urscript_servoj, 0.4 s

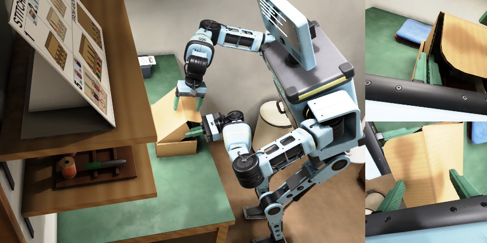R joints 125 19 -86 94 89 -91 -18, 528 -36 194, 16 5 -99, 99 4 16, 85. L joints 97 19 -102 119 -12 -103 102, 530 41 116, 98 4 -21, 5 -100 5, 2. Torso joints 394. Base. Camera 783 1159 1255, -15 -72 -68, -99 15 5
servoj([2.1776, 0.3357, -1.5065, 1.6370, 1.5519, -1.5816, -0.3101]) # right
rq_move(58) # right
servoj([1.6979, 0.3376, -1.7755, 2.0688, -0.2112, -1.8041, 1.7889]) # left
rq_move(250) # left
set_torso([0.394])
set_base([0.000, 0.000, 0.0000])

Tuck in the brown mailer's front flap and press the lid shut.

servoj([2.1742, 0.3385, -1.5092, 1.6401, 1.5457, -1.5759, -0.3100]) # right
rq_move(57) # right
servoj([1.6977, 0.3378, -1.7750, 2.0677, -0.2109, -1.8027, 1.7887]) # left
rq_move(203) # left
set_base([0.000, 0.000, 0.0002])
